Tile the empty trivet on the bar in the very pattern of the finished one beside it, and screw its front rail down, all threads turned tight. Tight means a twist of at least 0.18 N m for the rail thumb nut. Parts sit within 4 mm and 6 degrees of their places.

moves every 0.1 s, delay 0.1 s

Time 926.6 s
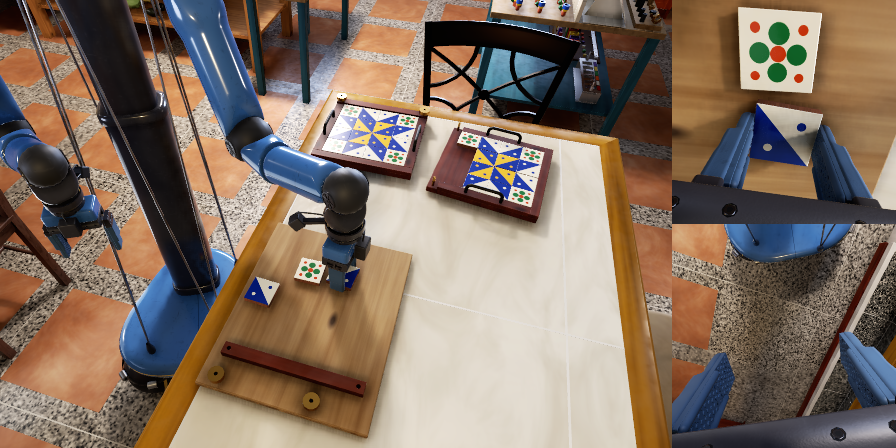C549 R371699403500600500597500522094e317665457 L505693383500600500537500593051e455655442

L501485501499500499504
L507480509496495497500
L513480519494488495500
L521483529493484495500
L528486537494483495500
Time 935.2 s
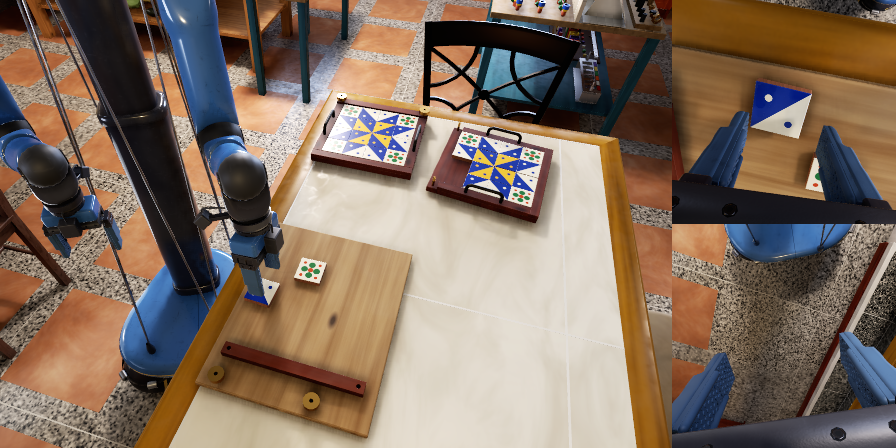C549 R371699403500600500597500522094e317665457 L467686373505599488532509594061e438661448

L499502499
hold
hold
hold
hold
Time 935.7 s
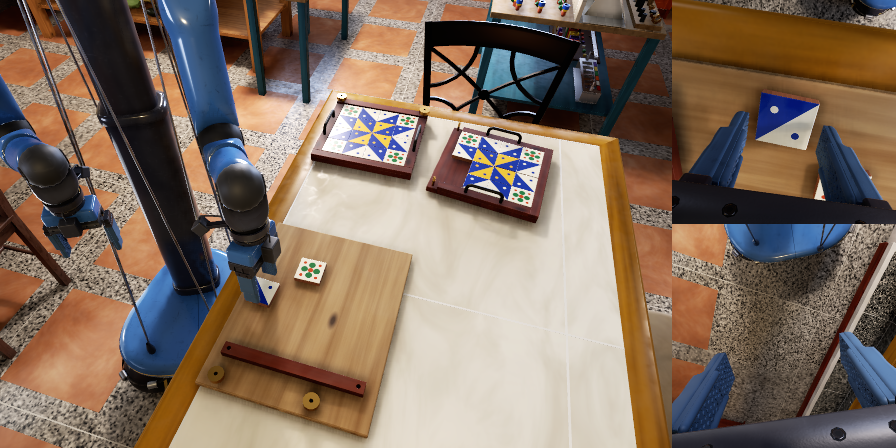C549 R371699403500600500597500522094e317665457 L466687373504599490533509594061e438661448

L500507500503500501500
L500513500505500502500
L500513499505500502500
L500510499504500502500
L499505500503500501500
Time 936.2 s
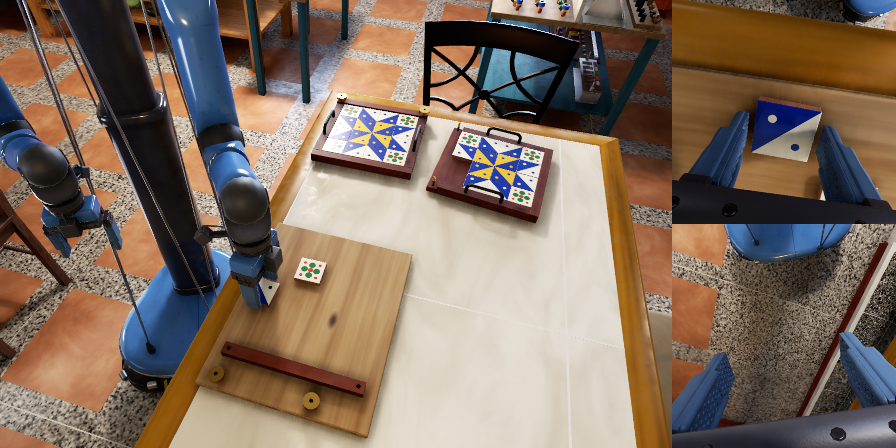C549 R371699403500600500597500522094e317665457 L466693372501600497533503595061e439660445

hold
hold
L500500501500500500484
hold
hold
hold
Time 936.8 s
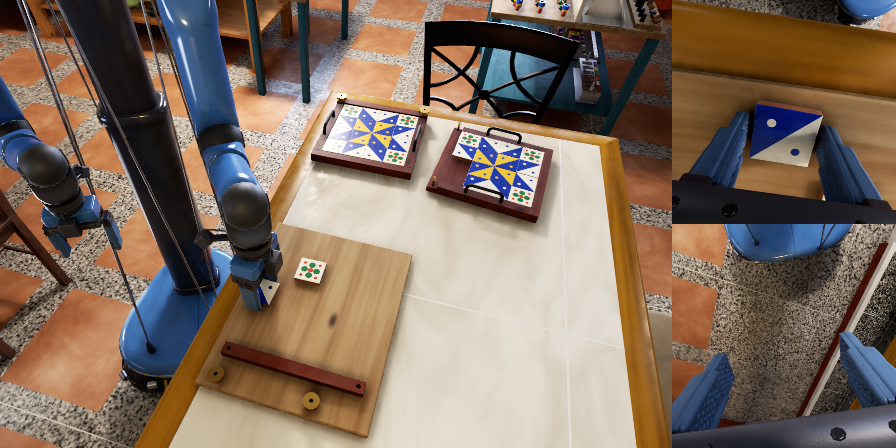C549 R371699403500600500597500522094e317665457 L466693373501600498532502595052e439660445

hold
hold
L500498500499500500493
L500492500497500499504
L501486501494500498500
L507482507493498497500
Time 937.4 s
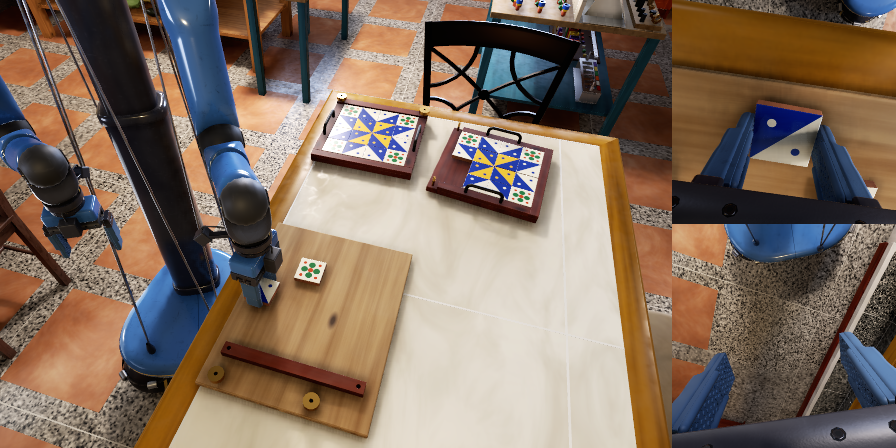C549 R371699403500600500597500522094e317665457 L466690373502600493533506594051e438660447

L515481513492497497500
L524483521493495497500
L531486528494492496500
L535490532496489497500
L537493532497486498500
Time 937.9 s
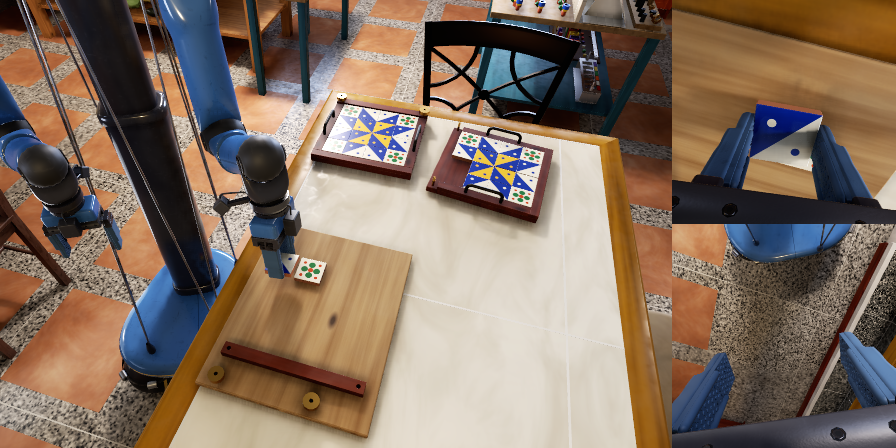C549 R371699403500600500597500522094e317665457 L480682385510598482521516596051e439663456

L536496531498485499500
L536498532499484499500
L536499532500484500500
L536499532500484500500
L537499532501484500500
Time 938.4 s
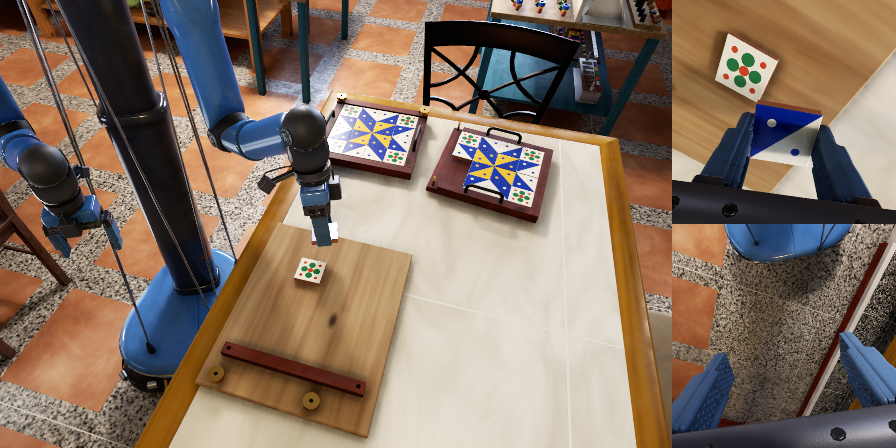C549 R371699403500600500597500522094e317665457 L499680403515597483492518598051e441663462

L537500532501484500500
L536500531500484501500
L536500532500484501500
L536499532501484501500
L536499532501484501500
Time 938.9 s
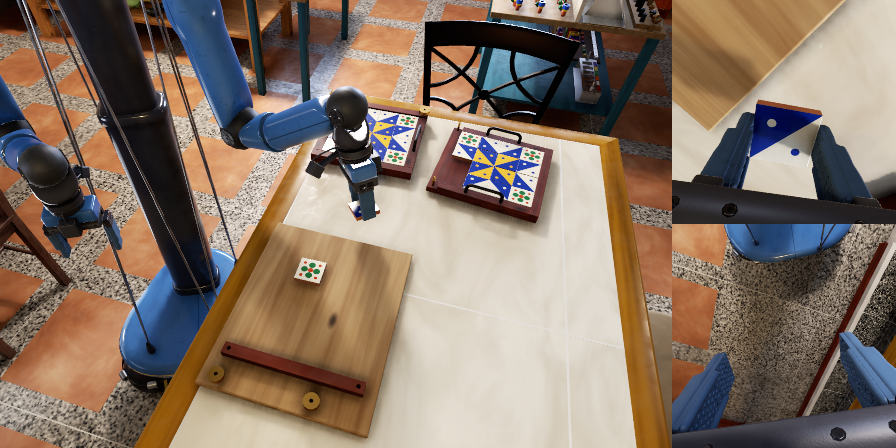C549 R371699403500600500597500522094e317665457 L519680421518598489463517591051e449662463

L536499532500484502500
L536500532500484502500
L537500532501484502500
L537499532501484503500
L536499531501484504500
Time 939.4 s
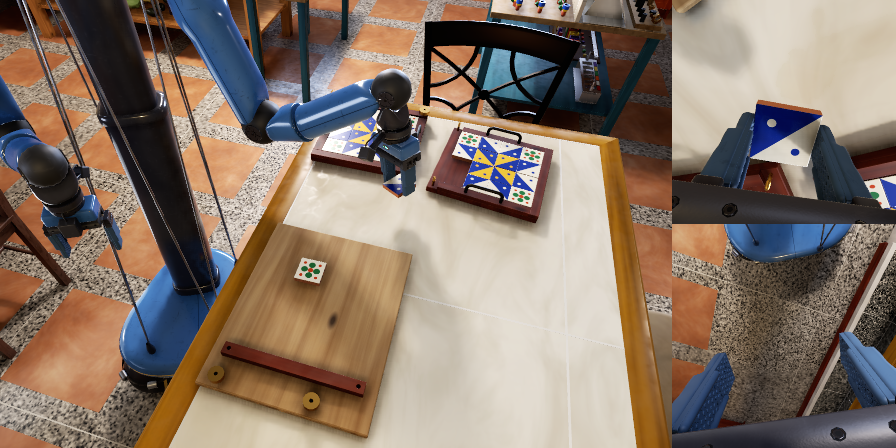C549 R371699403500600500597500522094e317665457 L537681437516599494438514577051e459659464

L536500532501485506500
L536501532502485507500
L536502532502484508500
L535504531501485507500
L535506531500486505500
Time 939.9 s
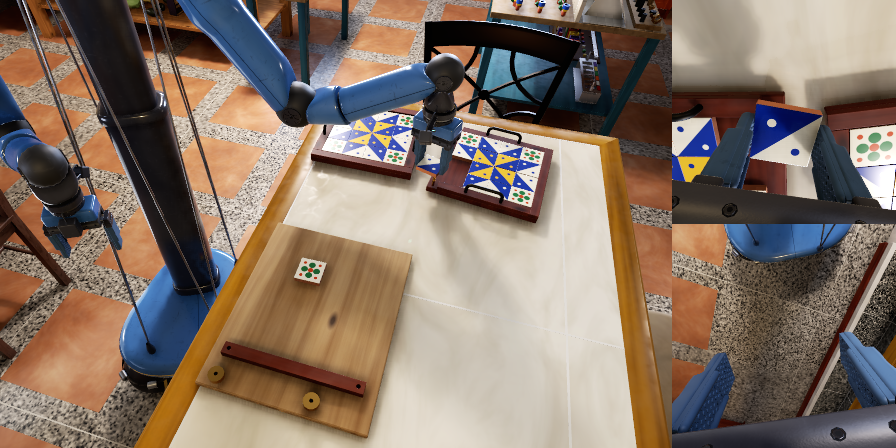C549 R371699403500600500597500522094e317665457 L557682455503600499417503556051e478650466

L531508528500489502500
L526509523501491500500
L518510515501494499500
L510510508500497499500
L503506503
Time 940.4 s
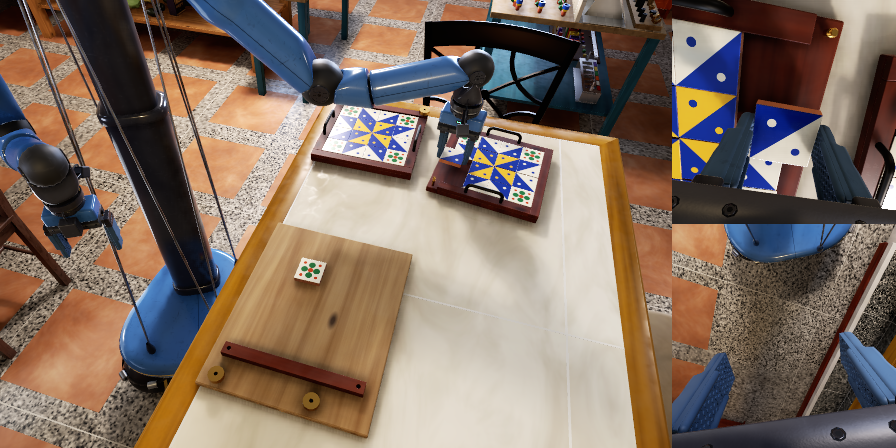C549 R371699403500600500597500522094e317665457 L571687467499600500409500541051e492639471

hold
hold
hold
hold
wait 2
L500504499501500500500
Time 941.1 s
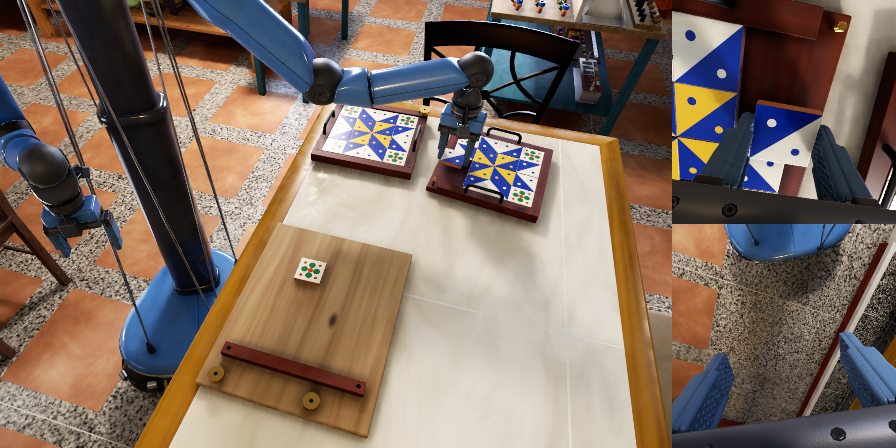C549 R371699403500600500597500522094e317665457 L571688467500600500408500540051e492639472

L500508499502500499500
L500508501
L501506503
L501504502
L500502501500500500510
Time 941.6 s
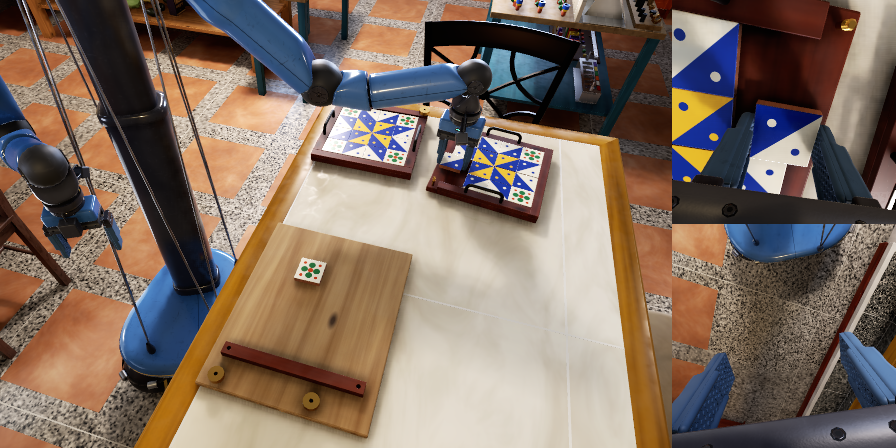C549 R371699403500600500597500522094e317665457 L571692468501600502408500540051e492639471

L500501500
hold
hold
L500499500499500499500
L500496500496500493500
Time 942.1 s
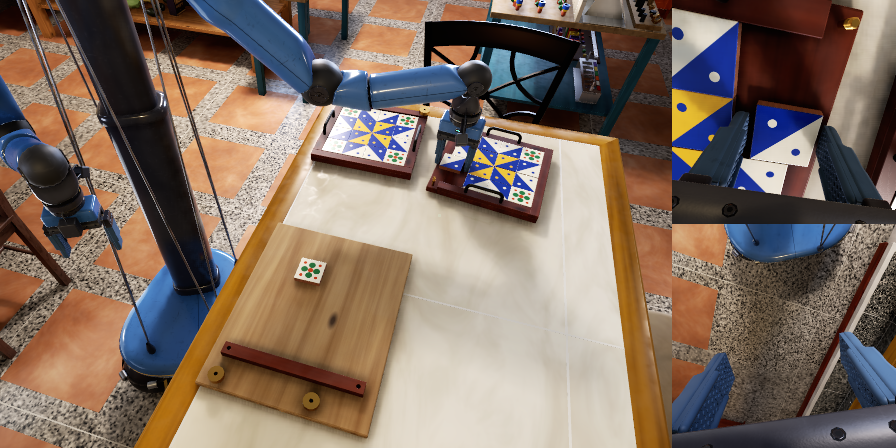C549 R371699403500600500597500522094e317665457 L572692468501600501408501540061e491639472

L501494500493500489500
L505495498494500492500
L510497496
L511500495
L509501495
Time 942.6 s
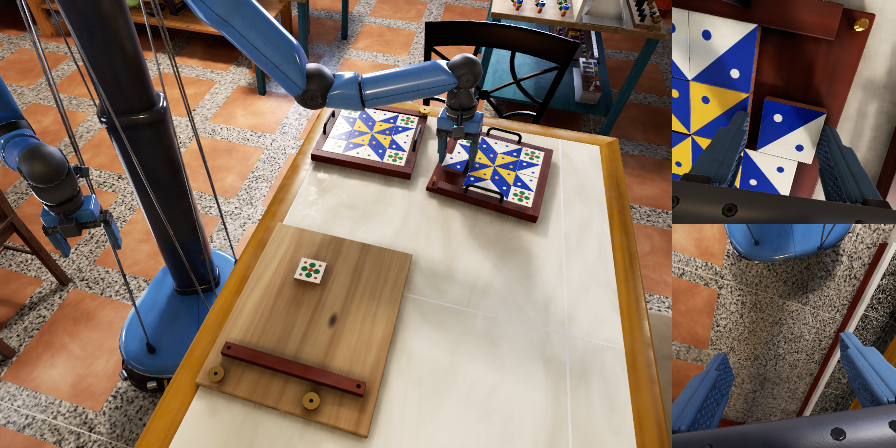C549 R371699403500600500597500522094e317665457 L575690466512599494409514540061e489642473

L505501497
hold
hold
hold
hold
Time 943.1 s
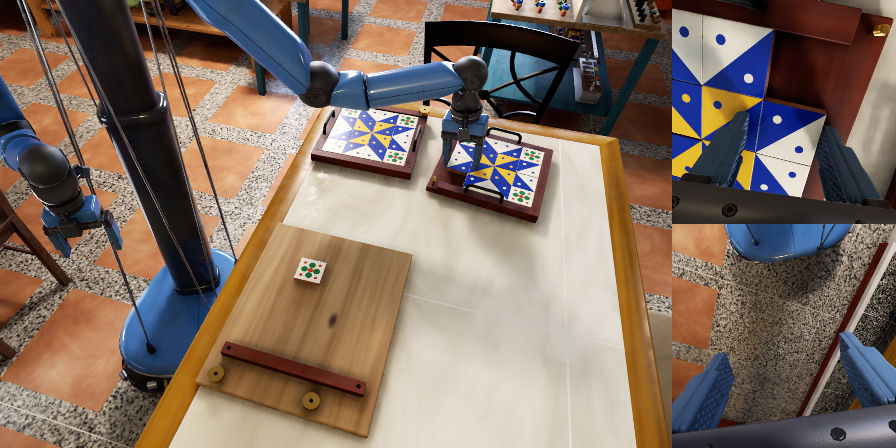C549 R371699403500600500597500522094e317665457 L576690466512599494409514540061e490641472

L499494501501500501500
L496488500502500502500
L487488491501500502500
L476491480
L467493470500499501500
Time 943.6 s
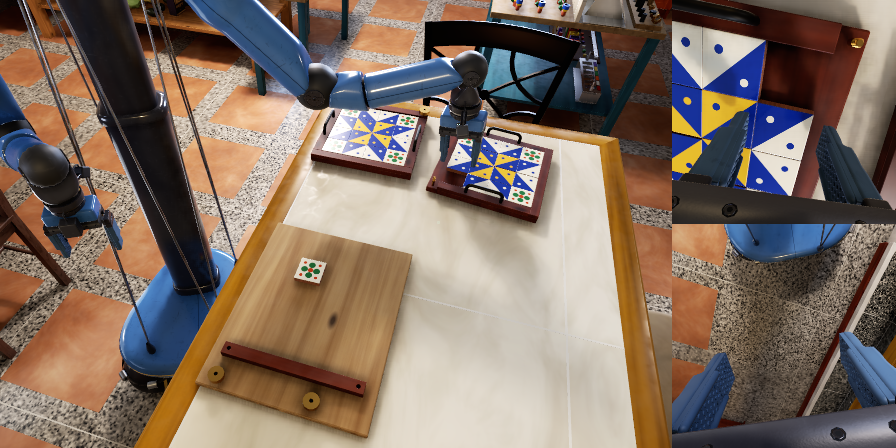C549 R371699403500600500597500522094e317665457 L571686462510599495409511540061e487644470

L461495464
L458497463501498501500
L459499463501498502500
L459500463500498503500
L460500463500498502500
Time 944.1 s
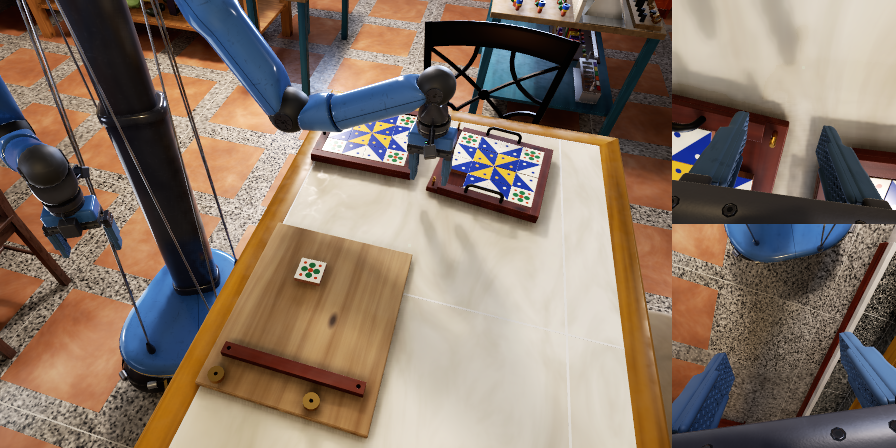C549 R371699403500600500597500522094e317665456 L549684441508600497407509537061e472653463

L459500463499498500500
L459500463498497498500
L459500463497497497500
L458500463497498498500
L459500463497498499500
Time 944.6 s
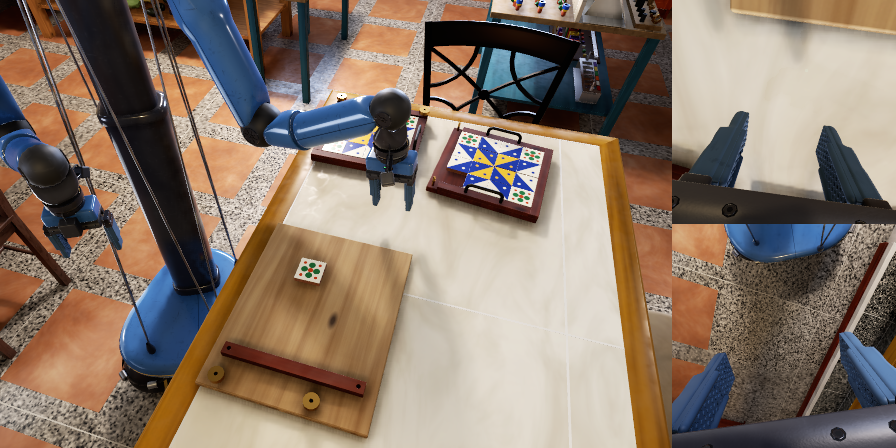C549 R371699403500600500597500522094e317665456 L527684421512599494406513532061e456659459

L460500463497498499500
L460501463497498500500
L460501463497498501500
L459501463497498502500
L459502463498498503500
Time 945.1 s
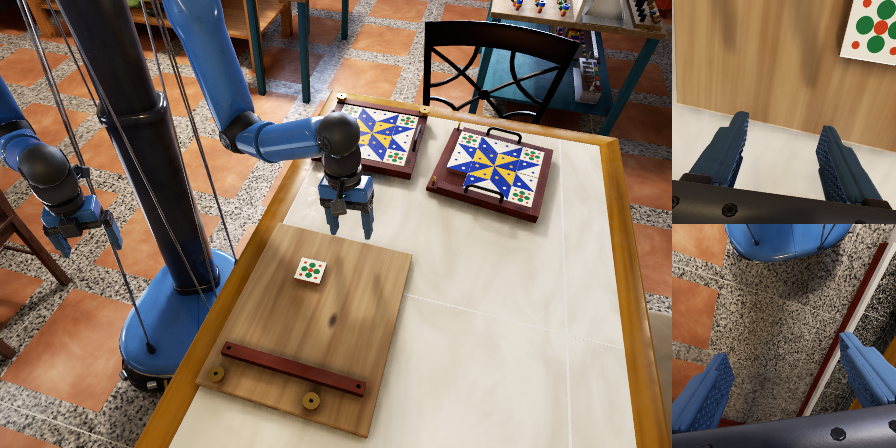C549 R371699403500600500597500522094e317665456 L507684402513599490405515528061e448661457

L462504465499498504500
L467505469500499504500
L475506477501500503500
L484505486501500503500
L493503494
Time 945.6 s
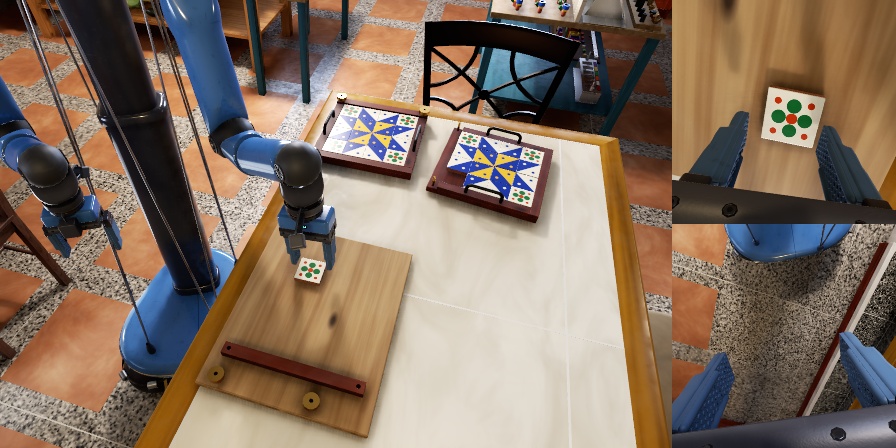C549 R371699403500600500597500522094e317665457 L489687385507599491404509526061e444661452

hold
L500500500
hold
L500501500
L500506500502500501500
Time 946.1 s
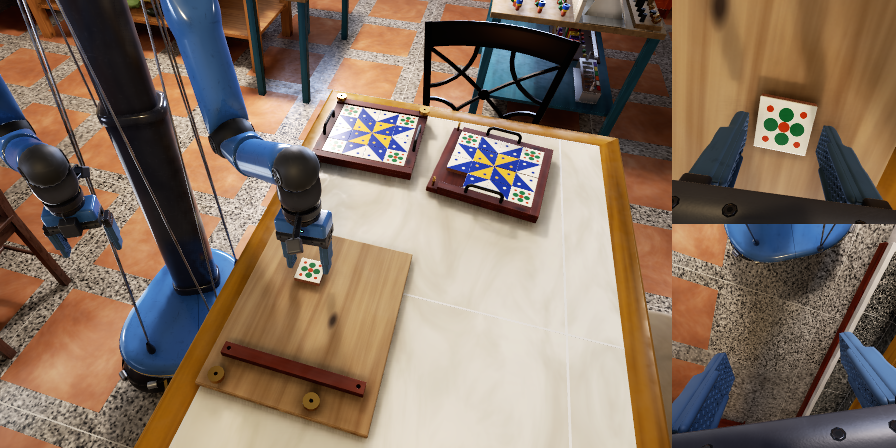C549 R371699403500600500597500522094e317665457 L488688385506599491404508526061e444661451

L501511501504499503500
L501511501505499503500
L500510500504500502500
L500505500
L500501500
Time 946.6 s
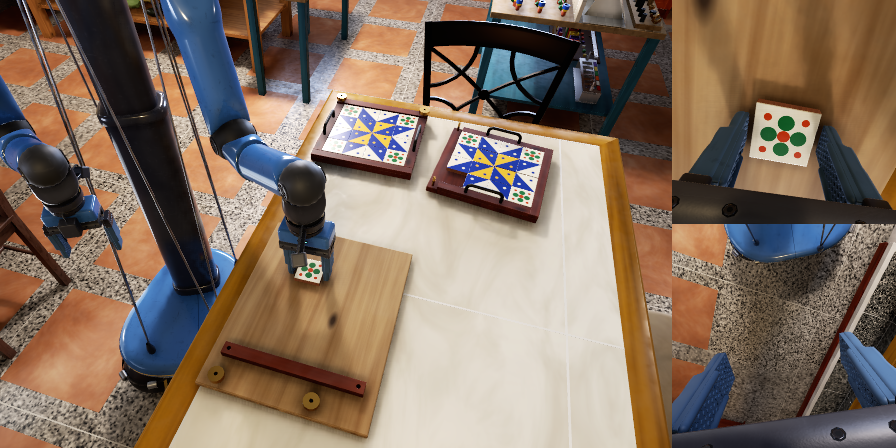C549 R371699403500600500597500522094e317665457 L488693385502600497403503525061e445660450

L500500500500500500500
L500500500500500500484
hold
hold
hold
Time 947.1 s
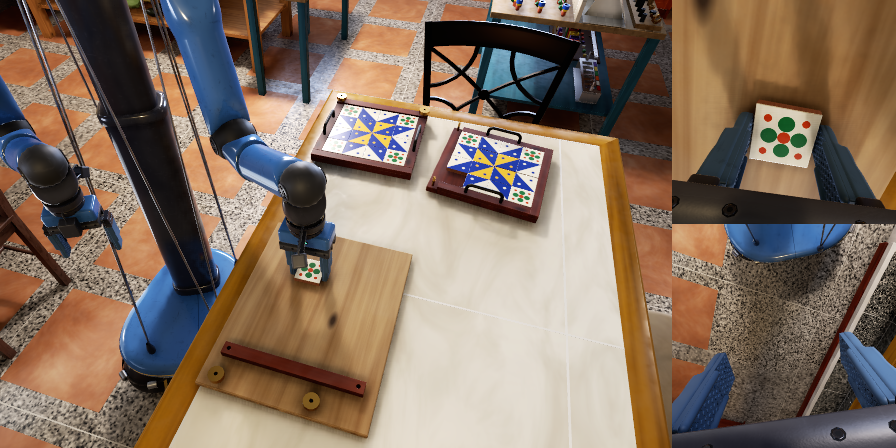C549 R371699403500600500597500522094e317665457 L488693385502600497403503525051e445660449

L500498501
L500492501498500499500
L501486501495500497493
L508483508494500496504
L517483516494501495500
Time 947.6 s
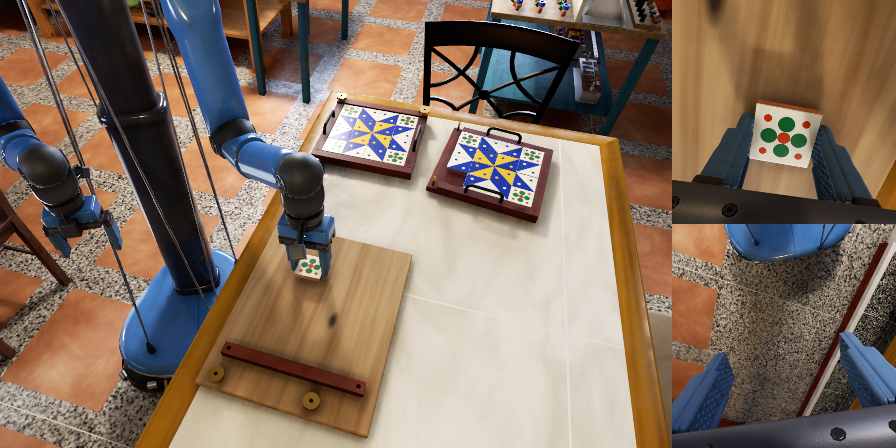C549 R371699403500600500597500522094e317665457 L490688386506599491404508525051e444661452

L526486524496501496500
L534490530498501497500
L538493533499502497500
L538495534500502497500
L538497534501502498500
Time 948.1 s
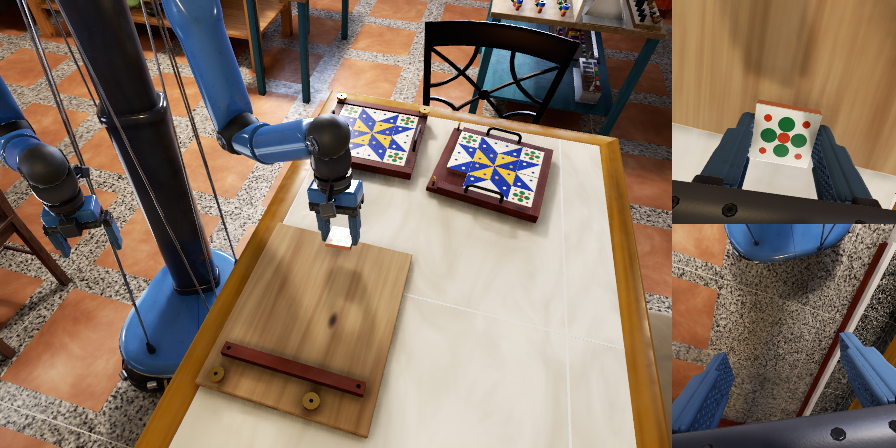C549 R371699403500600500597500522094e317665457 L506683401511598486405515527051e447662457

L537498533501502499500
L537499533501502500500
L538499534502502500500
L538500534502502501500
L538500533502502501500
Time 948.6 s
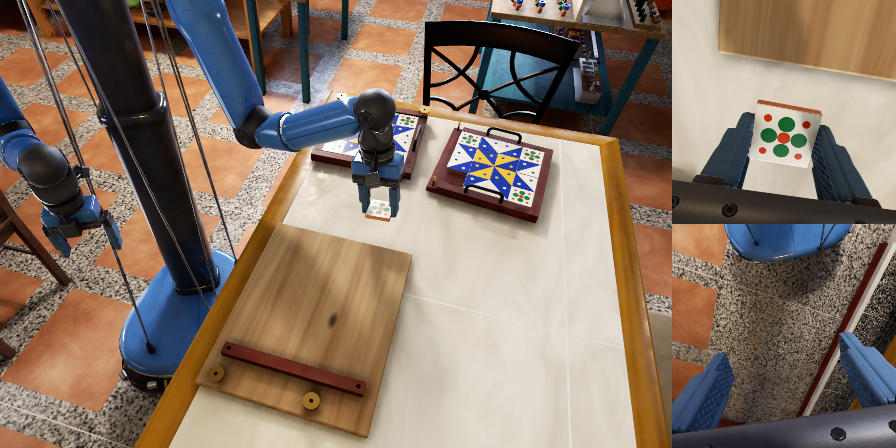C549 R371699403500600500597500522094e317665457 L528682421510599488406514532051e458659460

L538499533502503502500
L537499534502503503500
L537499534501502504500
L538499534501502505500
L538499533501503506500
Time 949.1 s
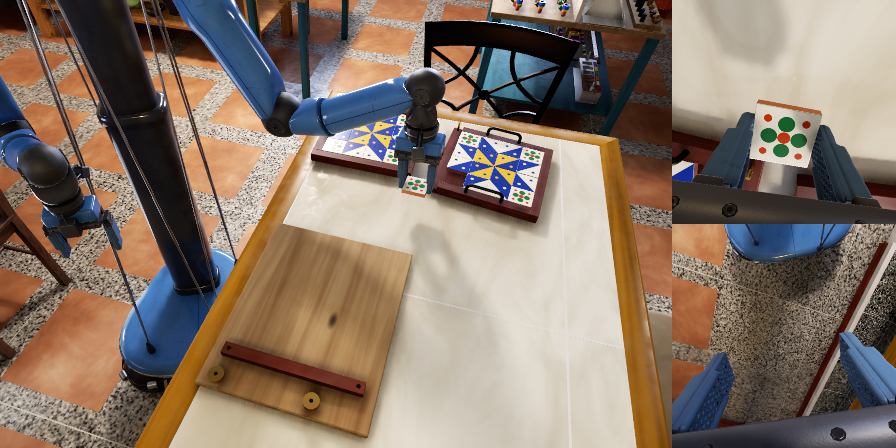C549 R371699403500600500597500522094e317665457 L549682440502599490407506537051e475652464

L537500533501503506500
L533503530501502504500
L528506525500501501500
L518510516
L508511508
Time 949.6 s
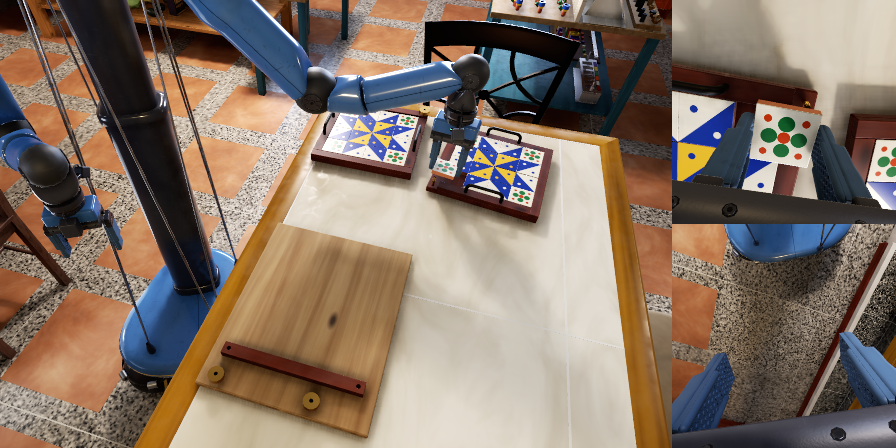C549 R371699403500600500597500522094e317665457 L565685455495599490408500540051e490641469

L502507502
hold
L500500500500501500500
hold
hold
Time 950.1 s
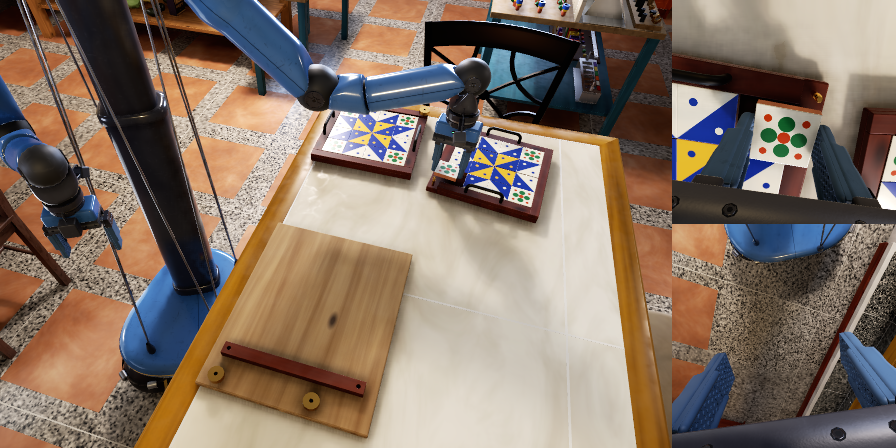C549 R371699403500600500597500522094e317665457 L566687455496599491409500541051e490641469

L499503500499499500500
L499507499498499500500
L500506501
L501502503
L501503502505500498500
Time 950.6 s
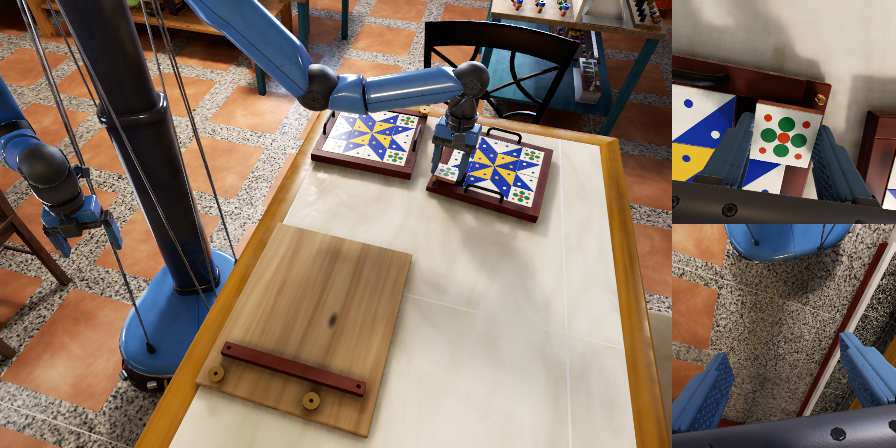C549 R371699403500600500597500522094e317665457 L566690456496599489408501540051e489641469

L501505500509500496500
L500504499507500497500
L499503499503500499510
L499502500
hold
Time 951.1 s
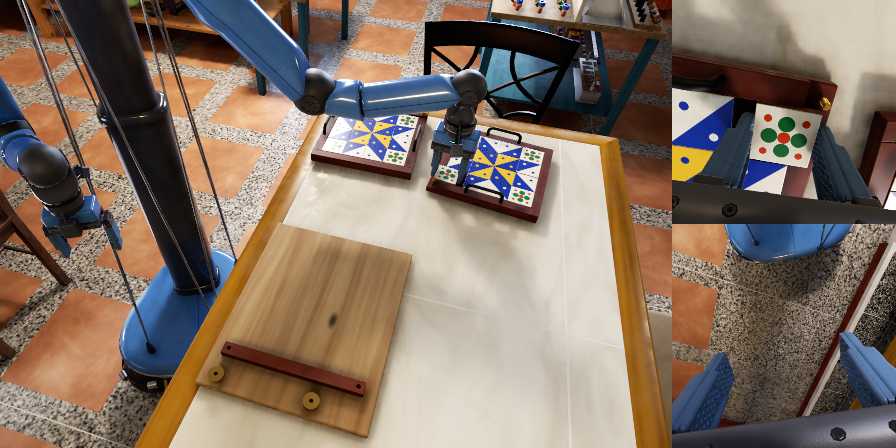C549 R371699403500600500597500522094e317665457 L566692456499600498408500540051e488642467

hold
hold
hold
L500499500500500498500
L501497500498500492500
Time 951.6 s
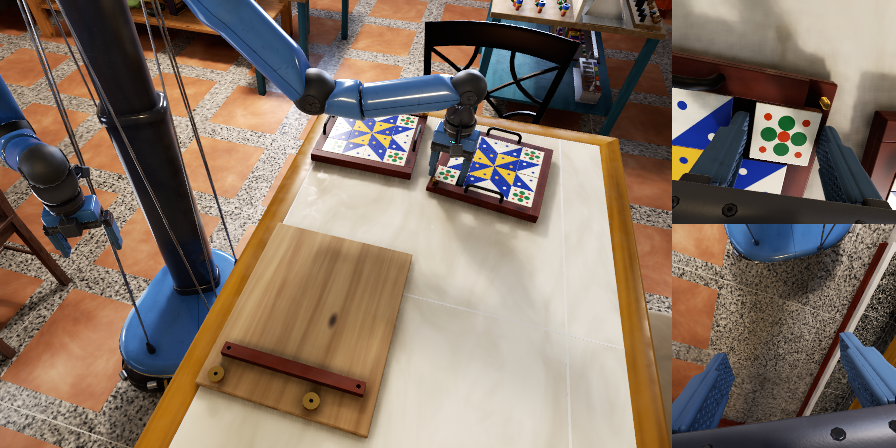C549 R371699403500600500597500522094e317665457 L566692456501600498408501540061e487643467

L501494500496500488500
L505495498497500491500
L510498496
L512499495
L510500496
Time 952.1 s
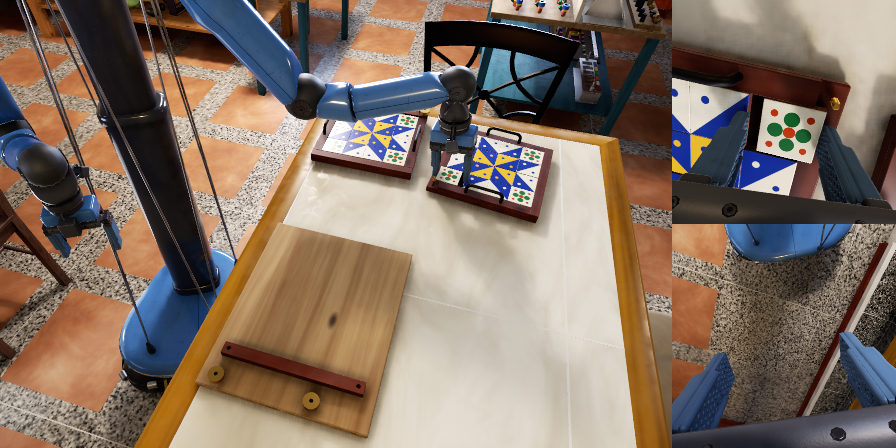C549 R371699403500600500597500522094e317665457 L570690455512599494409514540061e485645468

hold
L501500499
hold
hold
hold
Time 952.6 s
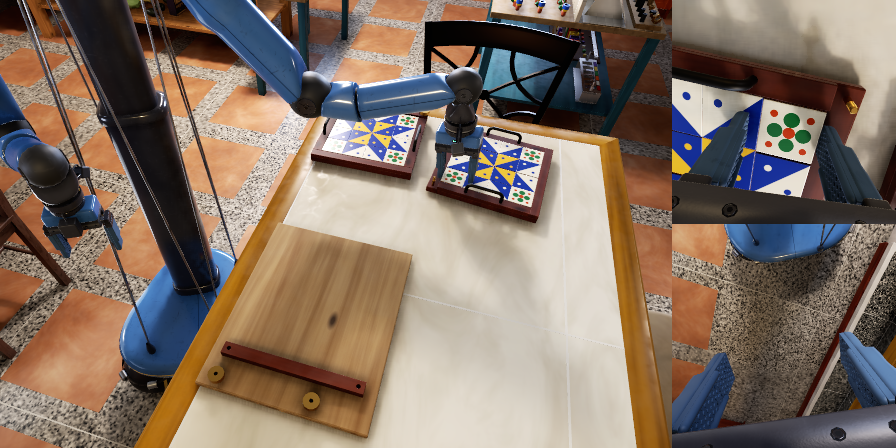C549 R371699403500600500597500522094e317665457 L571690454512599494409514540061e486644468

hold
L499494501501500501500
L497488500501501502473
L492483491501502502500
L485482480501503501500
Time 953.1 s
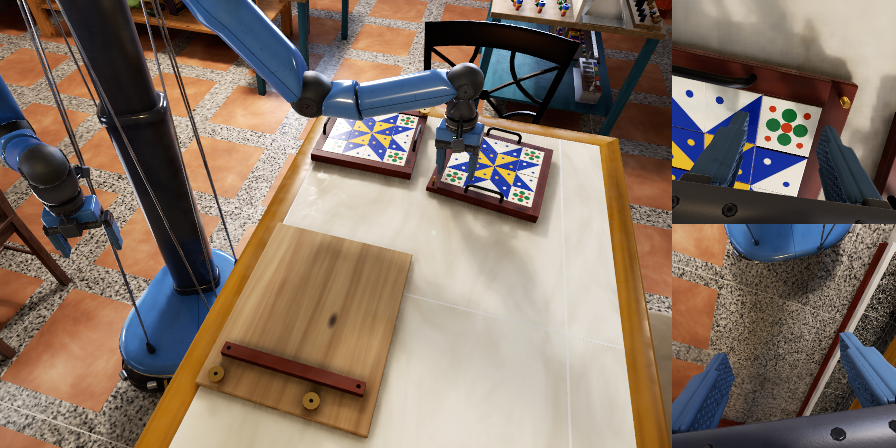C549 R371699403500600500597500522094e317665456 L570686453510599495409511541056e486644467

L478485468501506500500
L473488460501509500500
L471492457502512501500
L470495457502514501500
L471497456501516501500
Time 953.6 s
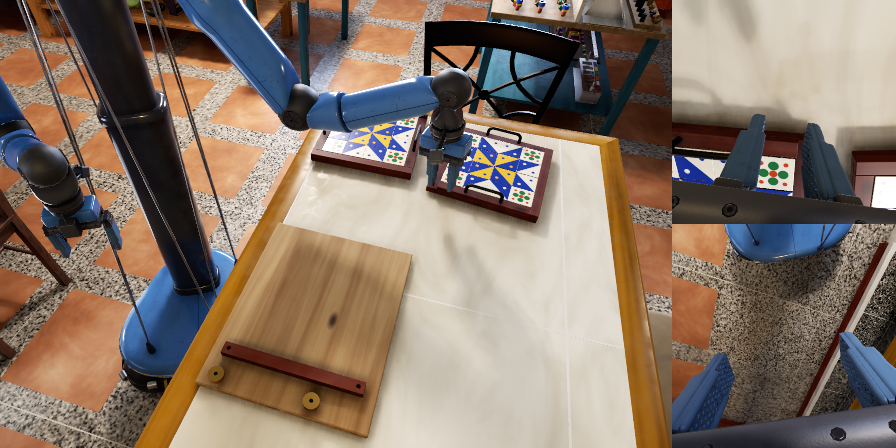C549 R371699403500600500597500522094e317665457 L555680432509600497419509557034e479648458

L471499456501516501500
L471499457502516501500
L470499457502517501500
L470500456501517501500
L470500456501516501500
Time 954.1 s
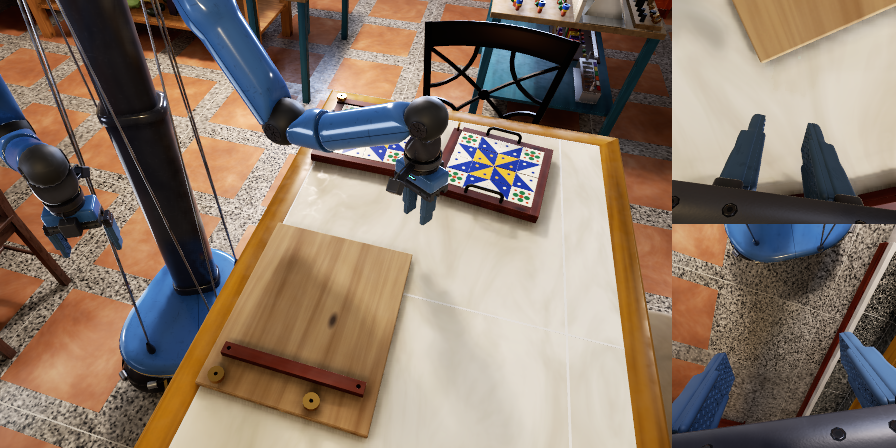C549 R371699403500600500597500522094e317665456 L540680407507600497441506580034e472649448

L471500456501516501500
L471500456501517501500
L471500457501517501500
L471499457501516501500
L470499456501516501500
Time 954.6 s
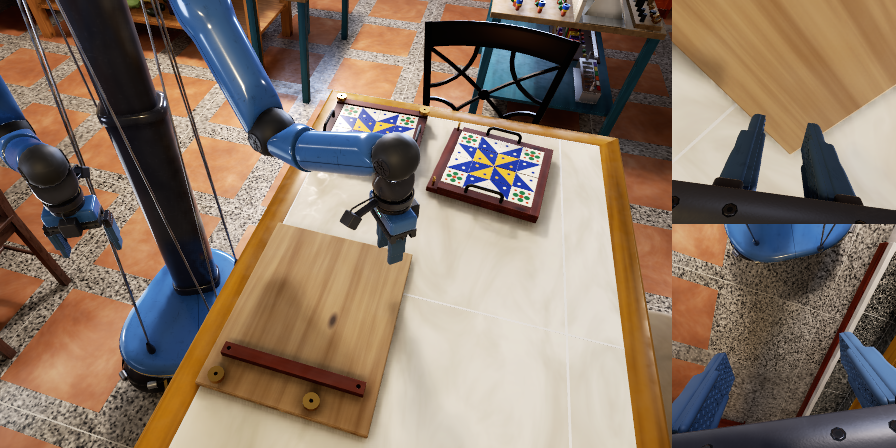C549 R371699403500600500597500522094e317665457 L524680383504600498468503595034e467647437

L470499456501517501500
L471499456501517501500
L471500457501516501500
L470500457500516501500
L470500456500517502500
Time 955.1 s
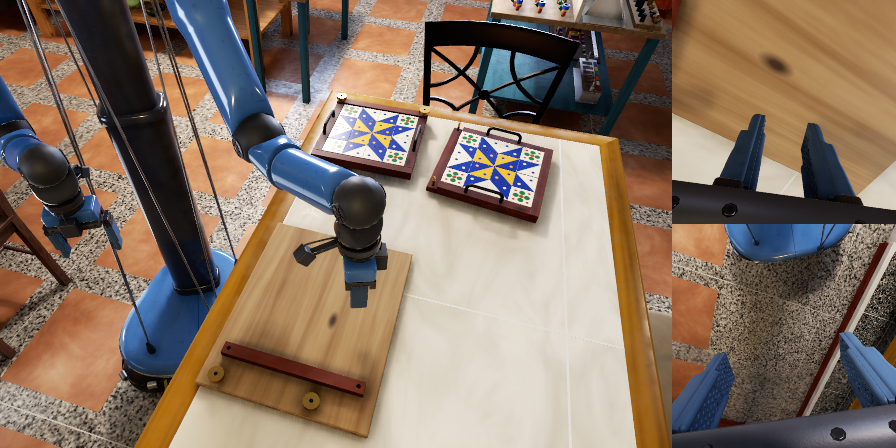C549 R371699403500600500597500522094e317665457 L507680359502600500499500600034e463640423

L471501456500516502500
L471502457500515501500
L473502461500513501500
L476503465500510501500
L483504474500506500500
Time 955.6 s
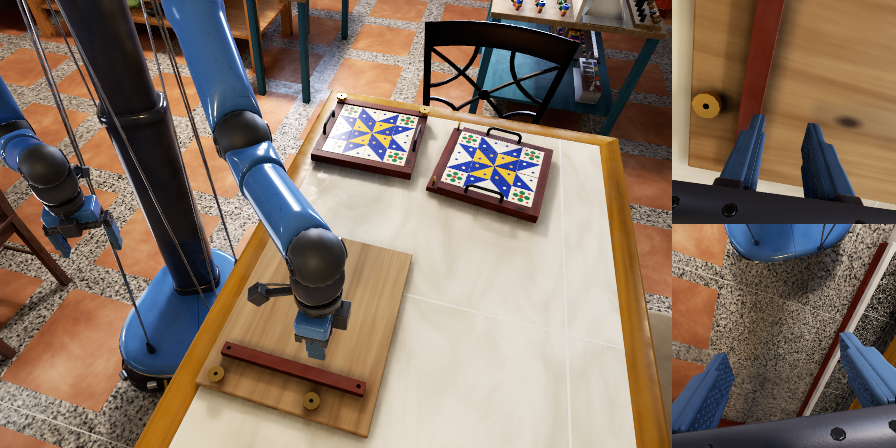C549 R371699403500600500597500522094e317665457 L493681336500600501526499597034e459627408

L489504484499503500500
L495503493
hold
L501499500500500500500
hold
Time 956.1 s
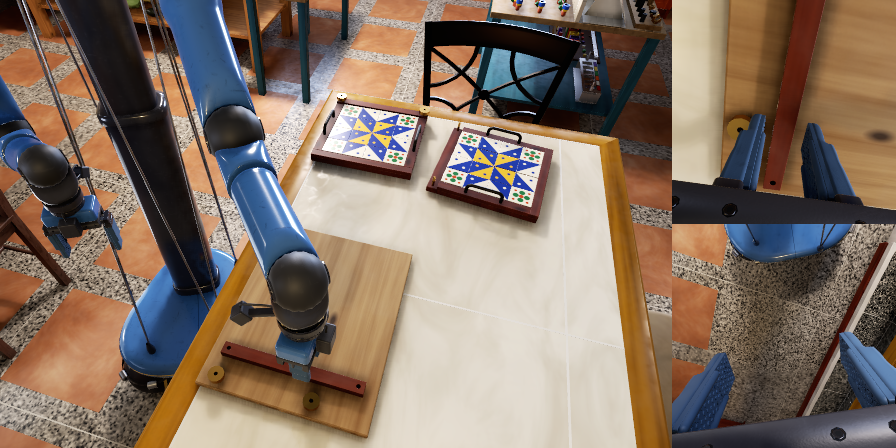C549 R371699403500600500597500522094e317665457 L490683332500600500528500596034e458623405

hold
L500509501
L501517501
L501518501
L501514500
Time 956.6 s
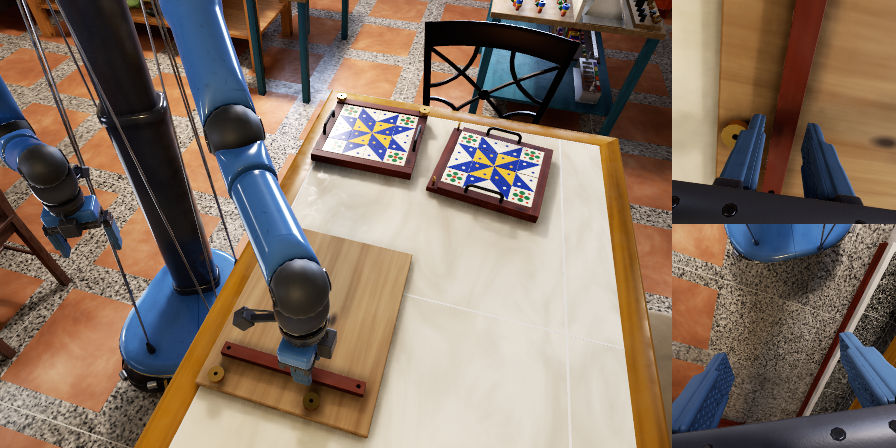C549 R371699403500600500597500522094e317665457 L490688332500600501528500596034e458623405

L500510501
L500505501
L500502500
hold
hold
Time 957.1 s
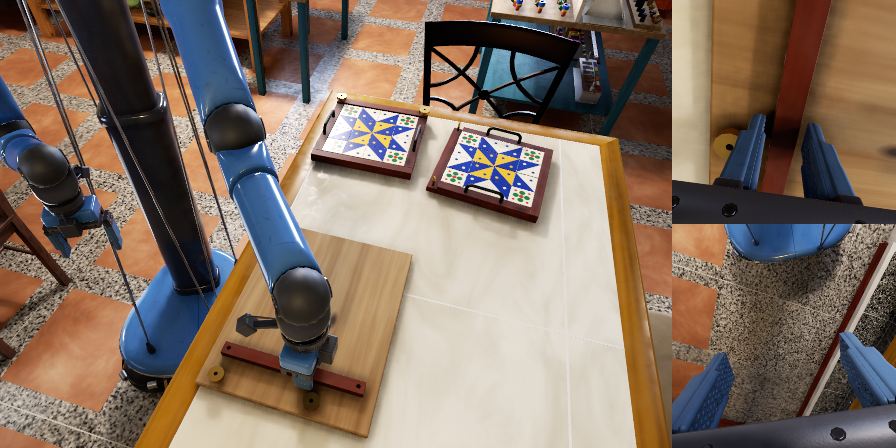C549 R371699403500600500597500522094e317665457 L490691332500600500528500596034e459622404

L500500500500500500478
hold
hold
hold
hold
L499499501
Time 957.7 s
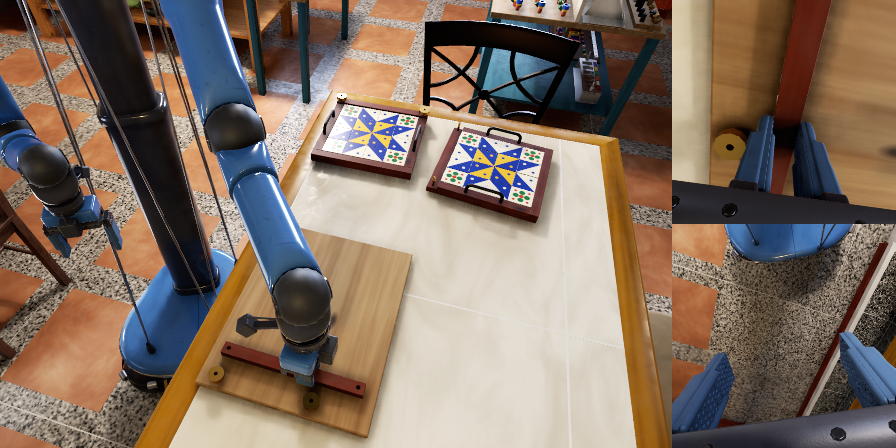C549 R371699403500600500597500522094e317665457 L490691332500600500528500596021e459622404

L499498501
L500493500
L501486502
L506481510500498500500
L511480521500497500500
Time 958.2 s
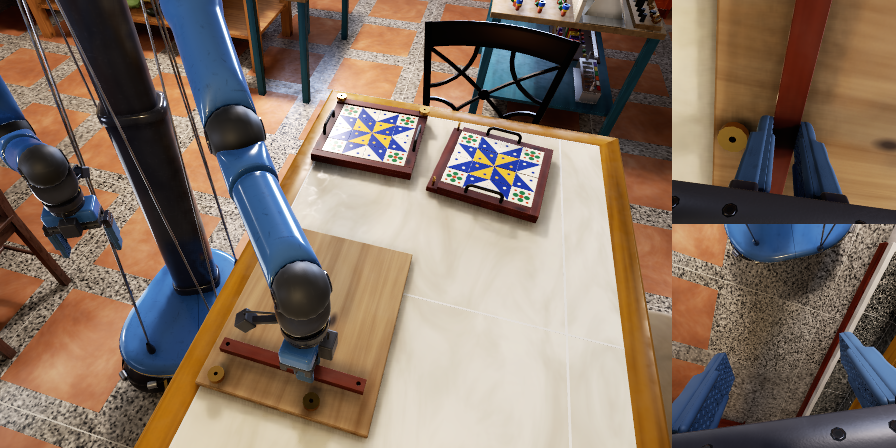C549 R371699403500600500597500522094e317665457 L491686333500600500527500596021e458626406

L518482533500495500500
L523487543500492500500
L526491547500489501500
L526494547501488501500
L526497547501487500500
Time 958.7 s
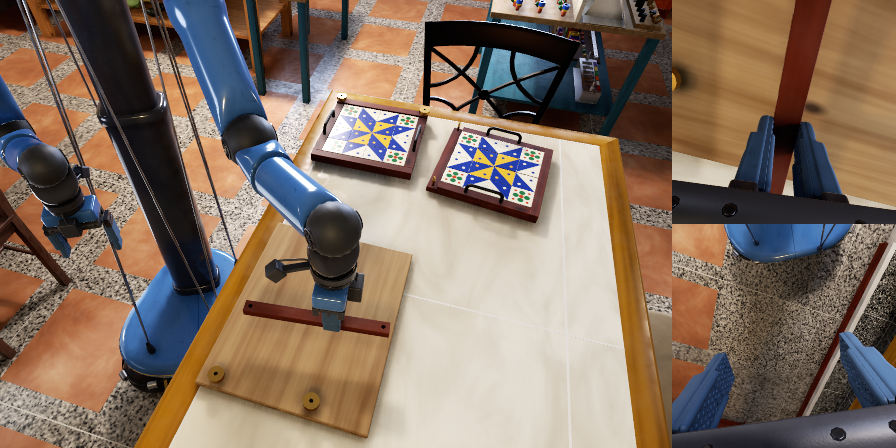C549 R371699403500600500597500522094e317665457 L503679356500600499511501599021e462639421

L526499547500486499500
L526500547497486498500
L526500547495486496500
L526500547496486495500
L526499548497486496500
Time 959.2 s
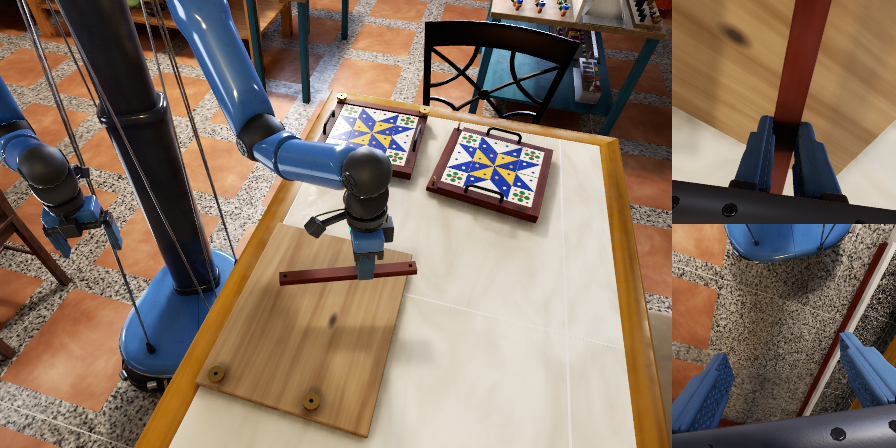C549 R371699403500600500597500522094e317665456 L516679379505600495488506599021e463648435

L525499547497486497500
L525500546498486498500
L526501546499486499500
L526500546499486499500
L526500547500486499500
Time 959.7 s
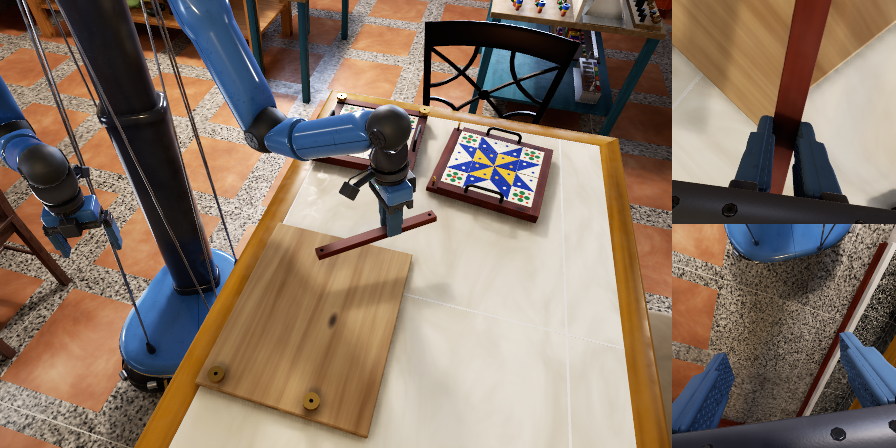C549 R371699403500600500597500522094e317665457 L531679407511599492460512591021e464655452

L526499547500486499500
L526499547500486500500
L526500547501486501500
L526500546501486501500
L526499546501486502500
